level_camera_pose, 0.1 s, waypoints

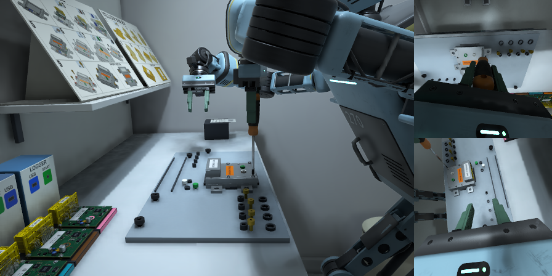R -34 124 962, -5 75 -66, -100 -1 7, 42. L 106 115 692, -1 100 0, -32 -1 -95, 33. Base. Camera 308, -1 23 97, 100 4 0
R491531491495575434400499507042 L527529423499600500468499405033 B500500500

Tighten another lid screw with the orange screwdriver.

R492531490495575434400499507042 L527529423499600499535500406000
